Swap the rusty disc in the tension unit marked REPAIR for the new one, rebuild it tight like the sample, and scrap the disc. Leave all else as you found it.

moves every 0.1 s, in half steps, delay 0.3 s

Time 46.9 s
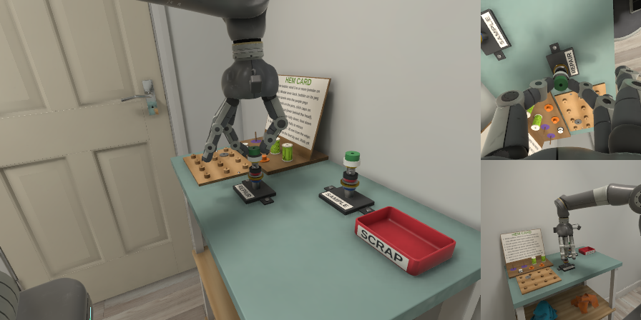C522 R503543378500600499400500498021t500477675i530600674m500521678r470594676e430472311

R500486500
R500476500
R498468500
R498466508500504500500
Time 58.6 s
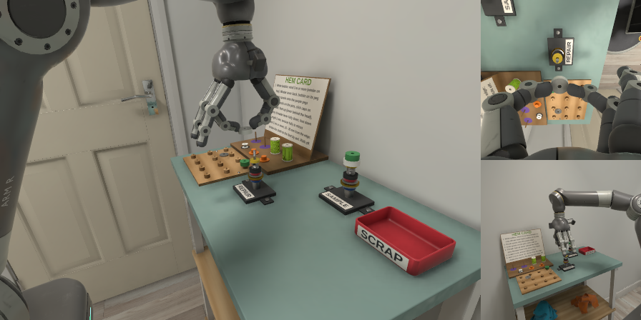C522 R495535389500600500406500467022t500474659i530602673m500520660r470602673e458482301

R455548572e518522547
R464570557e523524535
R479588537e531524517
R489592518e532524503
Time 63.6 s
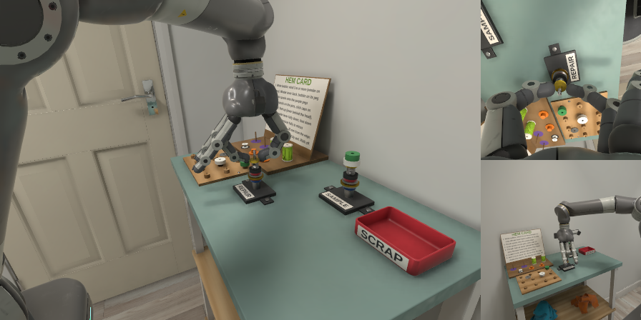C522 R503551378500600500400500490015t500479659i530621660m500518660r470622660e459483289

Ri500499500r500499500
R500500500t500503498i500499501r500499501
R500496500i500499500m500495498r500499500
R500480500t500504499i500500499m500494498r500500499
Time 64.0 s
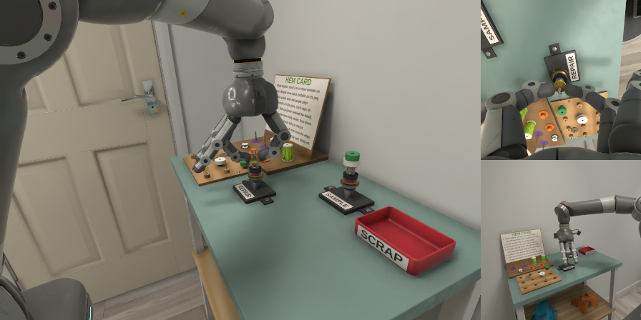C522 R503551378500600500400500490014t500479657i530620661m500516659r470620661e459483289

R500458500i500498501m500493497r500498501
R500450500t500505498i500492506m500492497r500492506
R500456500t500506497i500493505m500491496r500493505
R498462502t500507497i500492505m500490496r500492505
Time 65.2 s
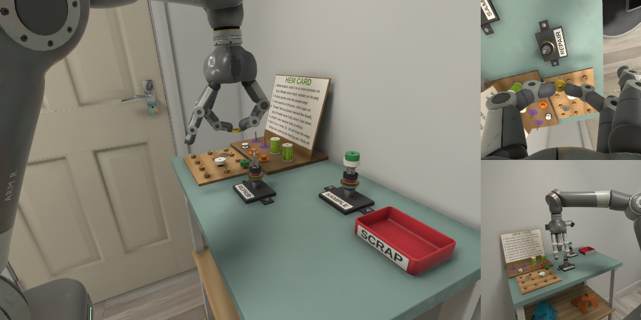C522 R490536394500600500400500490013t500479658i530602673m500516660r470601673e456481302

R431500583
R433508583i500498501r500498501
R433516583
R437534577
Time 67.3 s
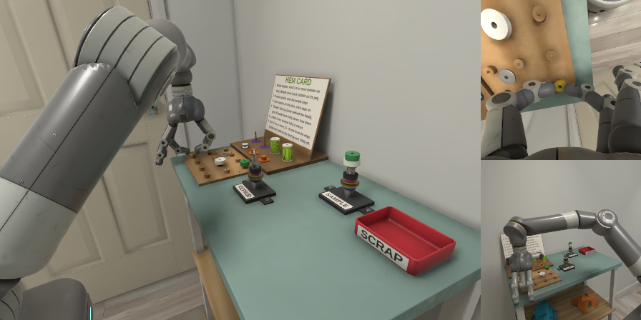C522 R456566434500600500400500490013t500479659i530597676m500515660r470595676e464497336

Rt500505497i500499500m500492496
Rt500499500i500501500m500499500
Rt500498500i500501500m500501500
Rt500497500m500503500
Rt500497500i500499500m500504500
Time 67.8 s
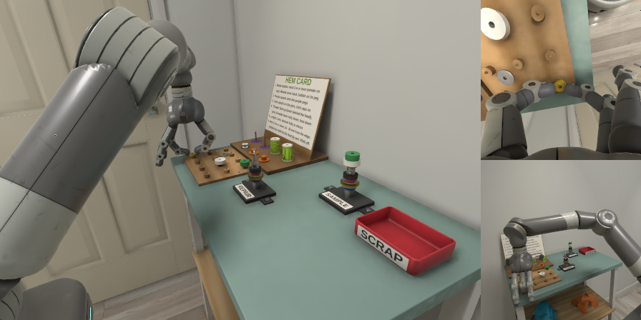C522 R456566434500600500400500490013t500479659i530596676m500516660r470595676e464497336

Rt500499500i500510494m500504500r500511495
Rt500501500i500515491m500502500r500520489
Ri500516490r500520488
R500488500i500516489r500515489
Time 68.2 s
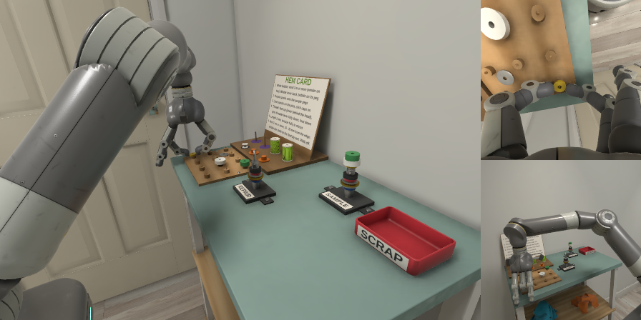C522 R456566434500600500400500490019t500477658i530599675m500519660r470598675e464497336

R500470500i500513490r500510492
R504444494r500507494
R512420488i500504497
R523410471500498500500i500504496r500503498
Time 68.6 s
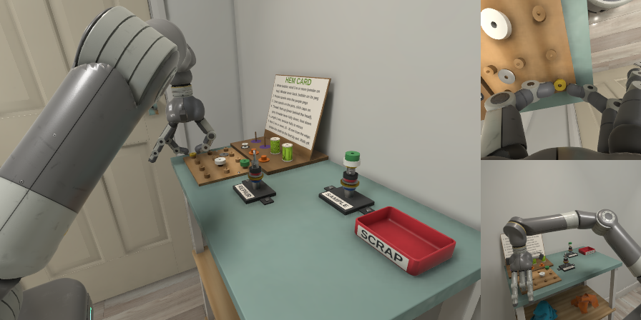C522 R456563434500600500400500490019t500478658i530621661m500520660r470620661e463496335

R538422454i500503497
R551444436500498500500e498474446
R561468425498498500500e507478434
R567486419498498500500e507480430
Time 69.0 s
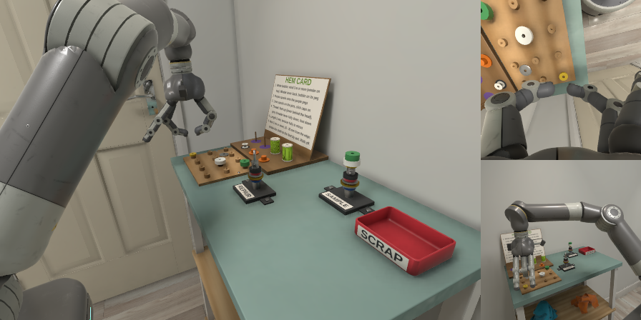C522 R461545428500600500401500489019t500478658i530624657m500520660r470625657e458489330

R567496419498498500500
R567500417498496500500
R567500417
R569500417e499492438
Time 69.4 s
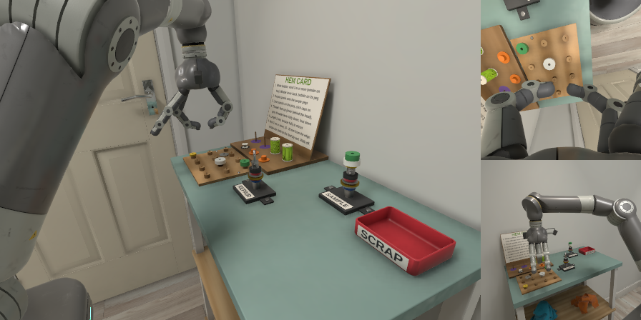C522 R475541411500600501401500487019t500478658i530625657m500520660r470625657e459485314

R569502417498498500500
R567502419
R565500421500498500500
R553516434500498500500
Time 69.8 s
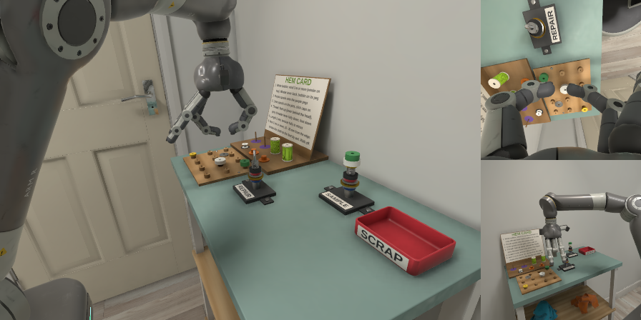C522 R491541392500600500401500485019t500478658i530625657m500520660r470625657e458482300

R536542456498498500500e513510467
R517554479e519514479
R508550492
R500532498
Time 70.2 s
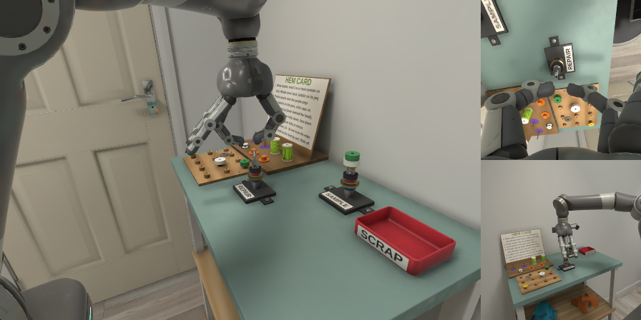C522 R502545379500600501401500483019t500478658i530625657m500520660r470625657e458483290

R498514502
hold
hold
Rt500505500m500495500
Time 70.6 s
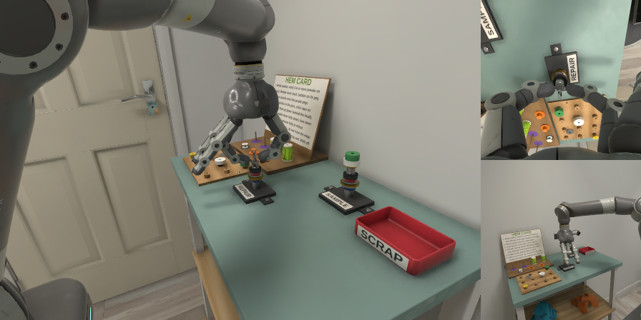C522 R503553378500600500401500483019t500478658i530625657m500520660r470625657e460484288

hold
Rt500505499m500494499
Rt500504499m500494499
Rt500499500m500495500
Rt500501498i500498502m500496498r500498501
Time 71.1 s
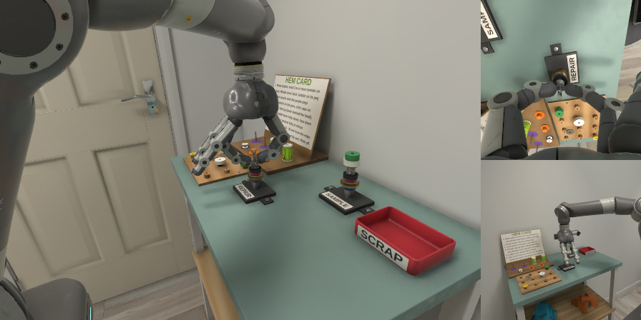C522 R503553378500600500401500483010t500482658i530625657m500515660r470625657e460484288

Rt500502498i500495505r500496503
R500498500t500504498i500493506m500496498r500494505
R500492500t500505498m500495498r500495504
R500474500i500496503m500494497r500494505
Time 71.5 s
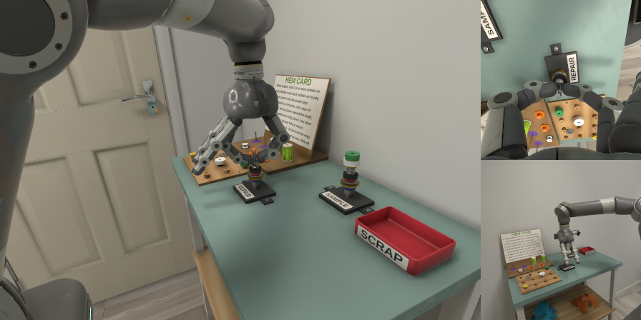C522 R503553378500600500401500483008t500482658i530623659m500513660r470622659e460484288

R500460500i500495504m500493496r500493505
R500454500t500506498i500494504m500492496r500492505
R500454500t500506497i500495504m500491495r500492505
R500456500t500507497i500495503m500490495r500494504
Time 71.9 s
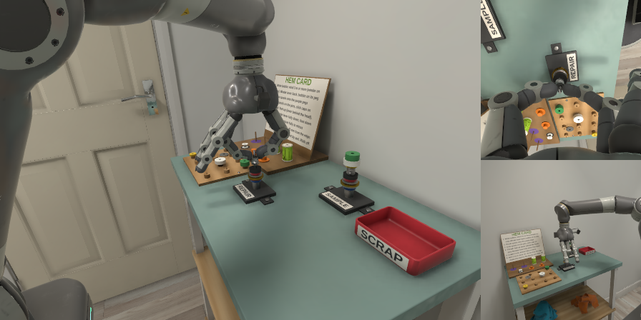C522 R503549378500600500401500483007t500482658i530617663m500513660r470616664e460484289

R498460500t500507496i500495503m500489494r500495503
R494466506t500508496i500497502m500488494r500495503
R487470519t500508495i500495503m500487493r500495503
R470484543i500495503r500495503e505502528
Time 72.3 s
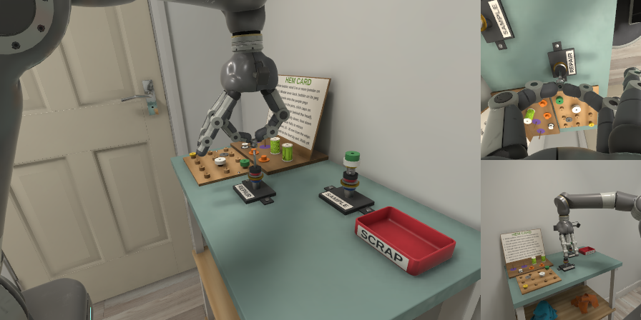C522 R503538378500600500401500483007t500483658i530609669m500513660r470607670e456481291

R451496568t500509495i500495503m500486492r500495503e512506540
R441506580i500495502m500485492r500495502e512508550
R441518580t500510494i500495502r500496502e512510550
R453546566i500495502r500496502e518514537
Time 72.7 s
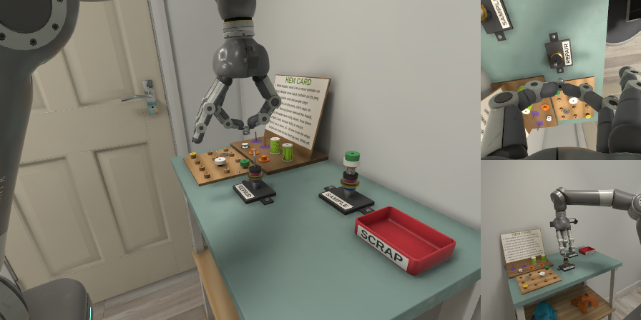C522 R496534387500600500401500483007t500483658i530604672m500513660r470601673e457481298

R464572550i500495502m500485491e525518521
R481592527e530520503
R492596510e532522491
R500578500
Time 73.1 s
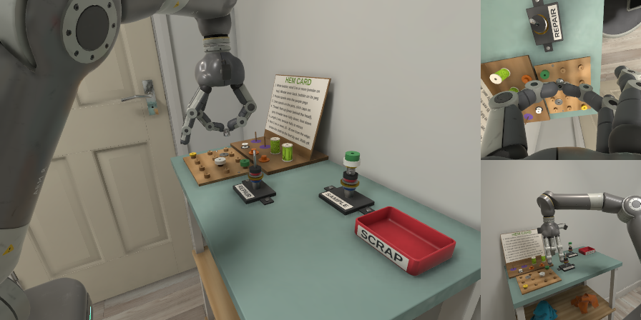C522 R486541400500600499401500483007t500483659i530599674m500513661r470596675e459483306

R502554498
R498526500
R500508500
R500500498
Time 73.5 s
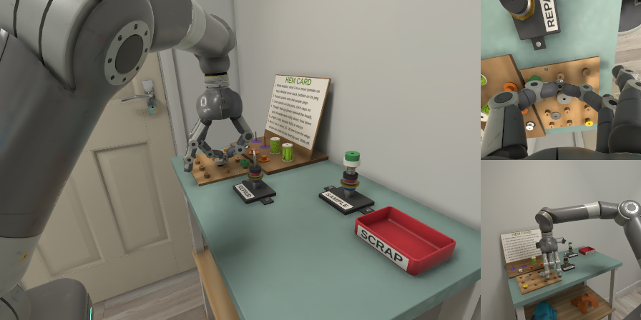C522 R484560403500600499401500483007t500483659i530596675m500513660r470595676e466488306

hold
hold
R500502498
R502506498
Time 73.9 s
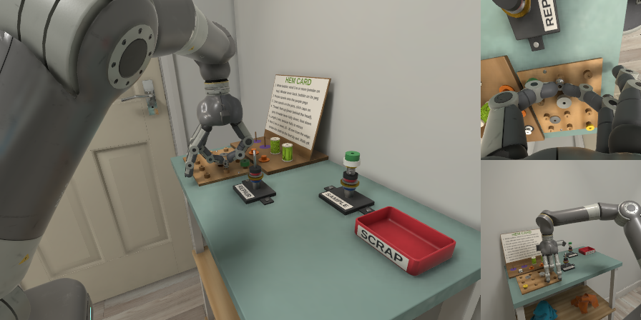C522 R484561403500600500401500483007t500483659i530596675m500513660r470595676e466489306

R502508500
R500508500
hold
R500502500
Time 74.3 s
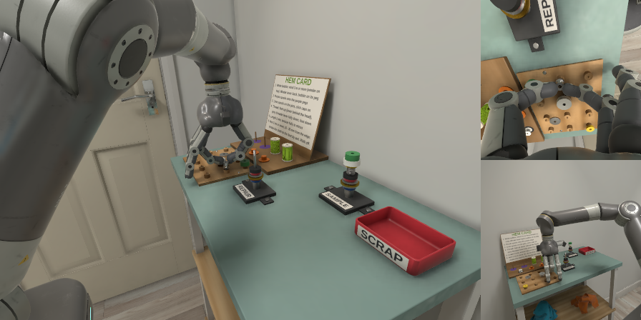C522 R484562403500600500401500483007t500483659i530596675m500513660r470595676e466489306

hold
hold
Rt500507496i500499501m500489494r500499500
Rt500503499i500499500m500496498r500499500
Rt500499500i500500499m500501500r500501500
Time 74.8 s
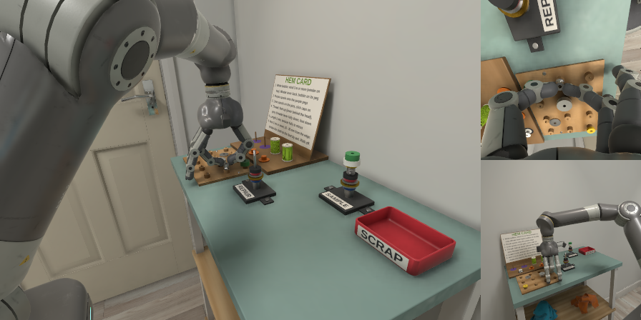C522 R484563403500600500401500483007t500483659i530595676m500513661r470595676e467489306

Rt500498500i500501500m500502500r500501500
Rt500496500i500501500m500504500
Rt500494500i500506498m500507500r500505498
Rt500490500i500515492m500511500r500516491
Rt500493500i500520489r500521487
Rt500495499i500518488r500519487
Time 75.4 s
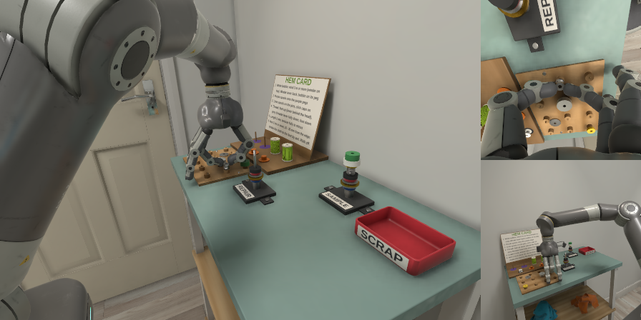C522 R484563403500600500401500483012t500480659i530596675m500516661r470596676e467489306

Ri500513490r500513490
Rt500499500i500508493r500508494
Ri500505495r500505496
R500496500
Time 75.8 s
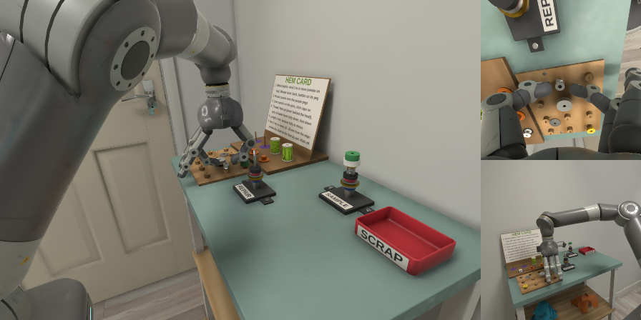C522 R484563403500600500401500483029t500473658i530617663m500525661r470618663e467489306

R500478500i500502498r500501499
R500454498
R506426490500504500500
R515410479500512500500e472478491
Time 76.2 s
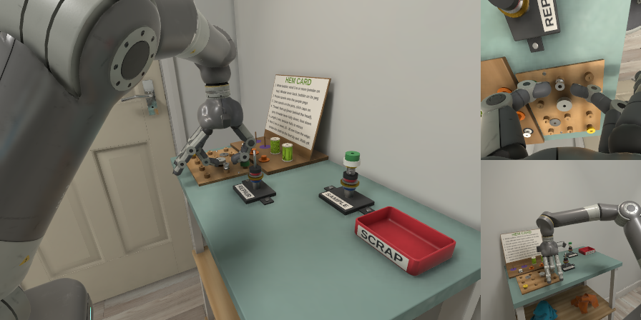C522 R484562403500600500401500483030t500472658i530623657m500526661r470624658e466488306

R530422461500522500500e473480479
R544448442500532500500e475482469
R549474434498536500500e478486463
R549490432498536500500e482488463
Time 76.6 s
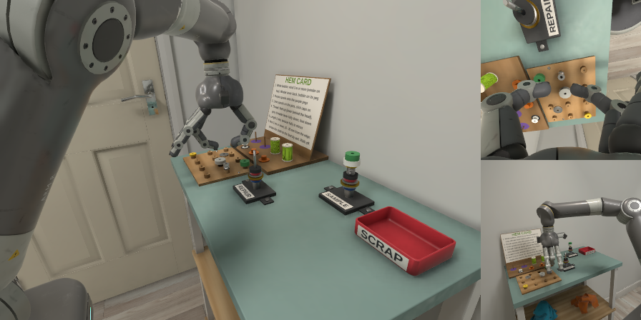C522 R487546399500600501401500489030t500472658i530624657m500526661r470625657e460484303

R547504436498534500500e487490465
R544514442500532500500e491494466
R528544461500522500500e501502472
R515570479e513510479
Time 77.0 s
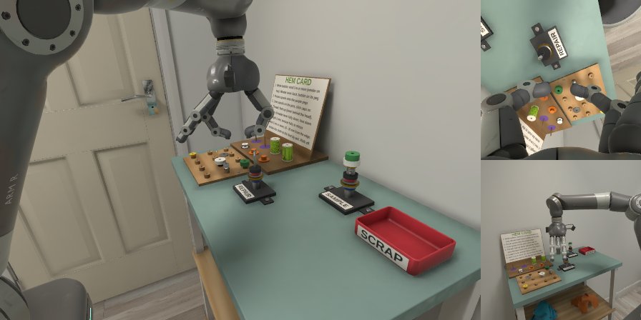C522 R497541385500600500401500516030t500472658i530624657m500526661r470625657e456481295

R504568494498502500500
R500550500
R500526502
R500508500
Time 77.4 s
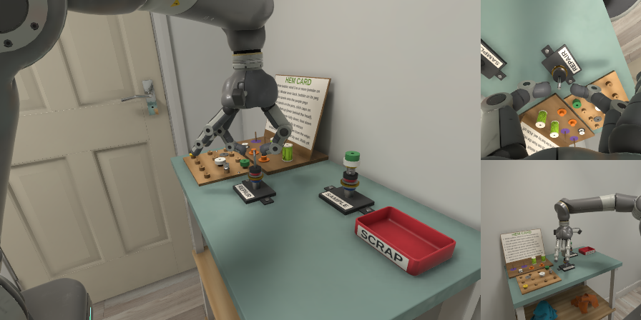C522 R503552378500600500404500529030t500472658i530624657m500526661r470625657e458482290

hold
hold
Rt500505500m500495500
Rt500508500m500492500
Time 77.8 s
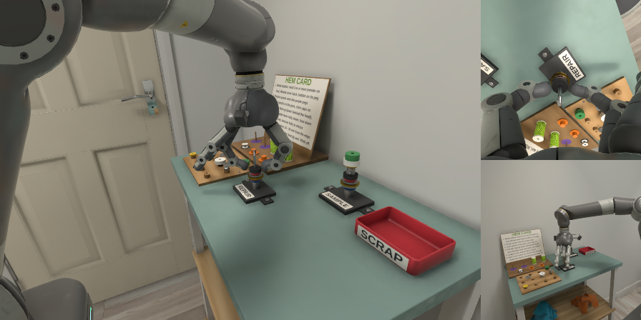C522 R503557378500600500404500529030t500472658i530624657m500526661r470625657e459483290

Rt500503499i500499501m500495498r500498501
Rt500499500i500501500m500497500r500500499
Rt500500499i500500501m500496498r500501500
Rt500501499i500496504m500495498r500498502
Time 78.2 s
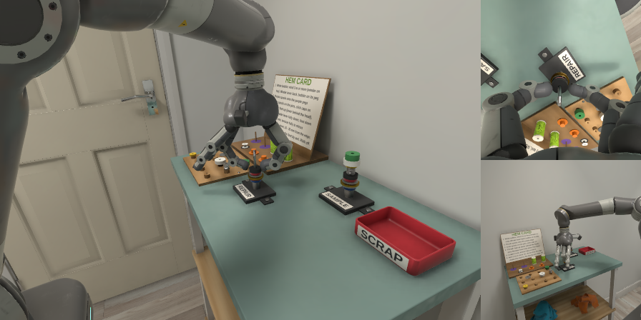C522 R503557378500600500404500529021t500476658i530624657m500520661r470624657e459483290

Rt500503499m500495498
R500496500i500496504r500494505
R500490500i500497502m500495499r500494505
R500472500t500504498i500497502m500494498r500494505
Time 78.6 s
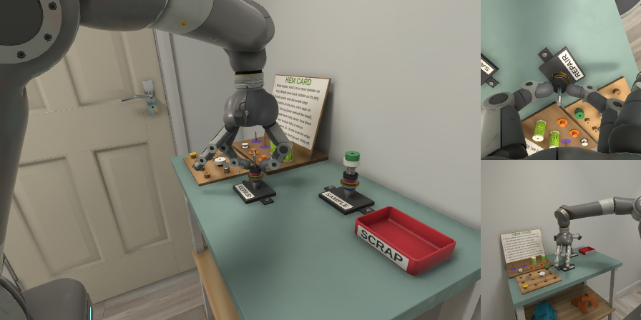C522 R503557378500600500404500529019t500475658i530623659m500518659r470623658e459483290

R500452500t500505498i500496503m500493498r500493505
R500444500t500506498i500493505m500492497r500493505
R500446500t500506497i500492506m500491496r500494504
R500452500t500507497i500493505m500490495r500494504
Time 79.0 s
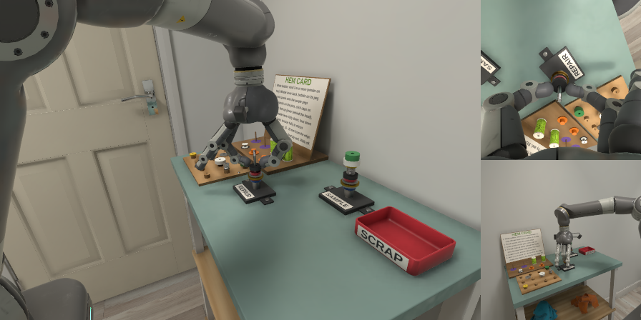C522 R503554378500600500404500529019t500476658i530618662m500518660r470617663e458482290

R498458500i500494504m500489495r500495503
R492464506500500500500t500508496m500488494r500495503
R483472515t500509496i500496502r500495503
R459484538i500496502m500487493r500495503e499498518
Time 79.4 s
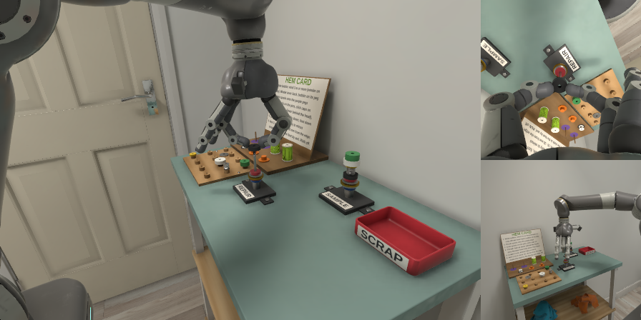C522 R503541378500600500404500529018t500476658i530610669m500518661r470608669e454480293

R434494559t500510495i500495503m500486493r500495502e499500526
R421500569i500494503r500495502
R419502571i500494503m500484492r500496502
R421510571i500495502r500497502
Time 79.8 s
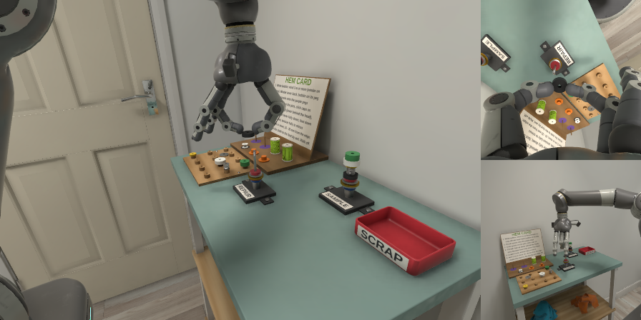C522 R498536382500600500404500529018t500476659i530605671m500518661r470603672e453479295

R423522569i500496502r500497502
R432544561e515512531
R444566550
R461588536
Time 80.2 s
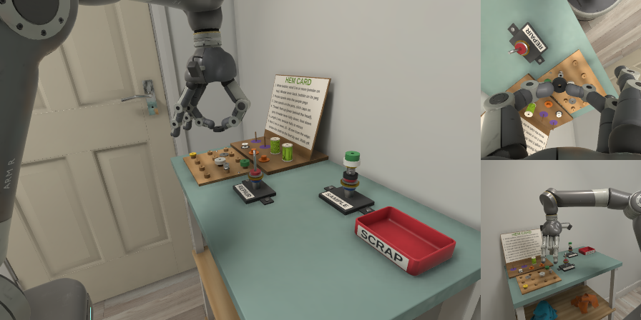C522 R480537397500600499404500529018t500476659i530598675m500518661r470598675e452479304

R477596521
R490578506
R498554500t500511494i500499500r500499500
R502528498
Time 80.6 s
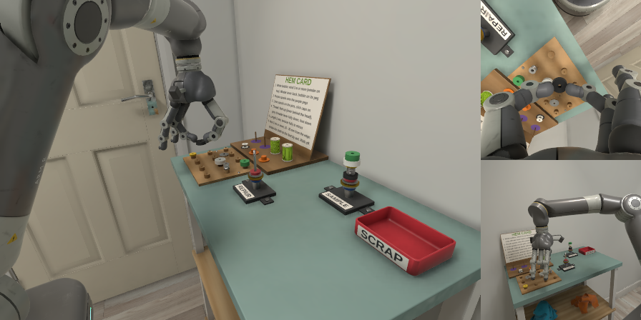C522 R468550409500600499404501530018t500476659i530596676m500518661r470596676e456482311

hold
hold
hold
R500504500e508504498
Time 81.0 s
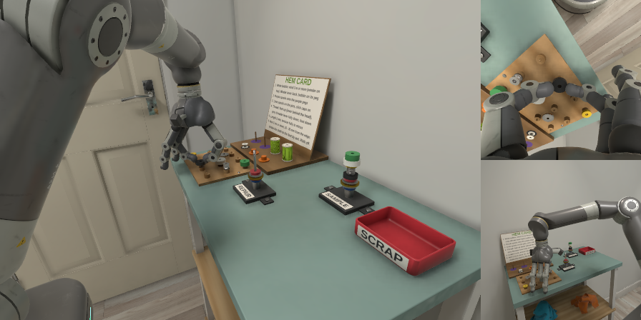C522 R466563410500600500404500529018t500476659i530595676m500518661r470595676e459485312

R500508500
R500508500
R498506500
R500504500
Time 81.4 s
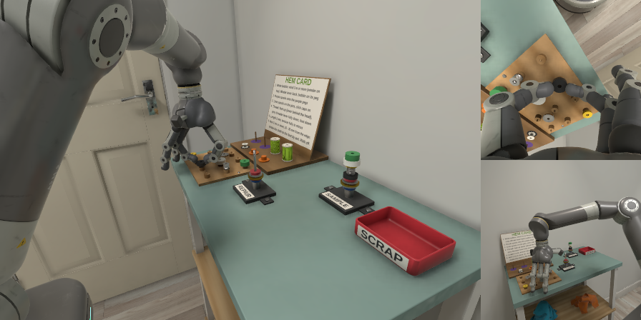C522 R467564410500600500404500529018t500476659i530595676m500518661r470595676e460485312

hold
hold
hold
Rt500505497m500492496
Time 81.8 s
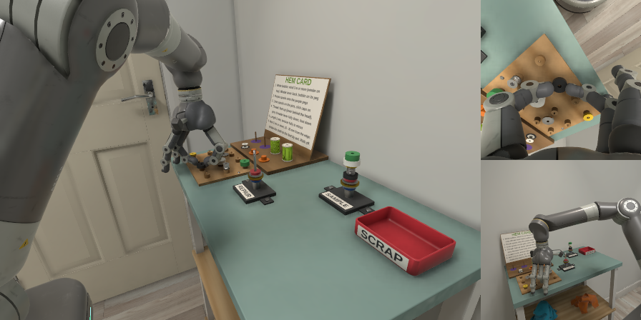C522 R467565410500600500404500529018t500476659i530595676m500518661r470595676e460485312

Rt500499500m500499500
Rt500498500m500501500
Rt500497500m500503500
Rt500496500m500505500
Rt500498500i500514493m500506500r500514493
Ri500517491r500520489
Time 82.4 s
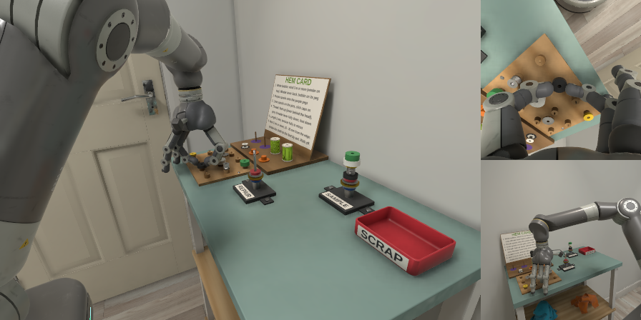C522 R467565410500600500404500529019t500475659i530595676m500518661r470595676e460485312

Rt500501499i500516490m500502499r500520488
Ri500516489r500515489
Ri500513491r500510492
R500490500i500509493r500507494
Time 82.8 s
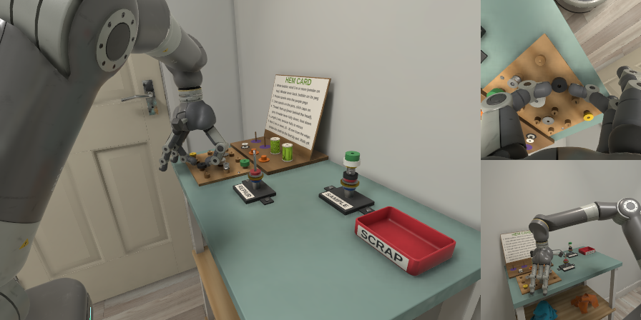C522 R467565410500600500404500529028t500473658i530608669m500524661r470610668e460485312

R500474500
R502448496i500503497
R510422492
R521412481r500501499
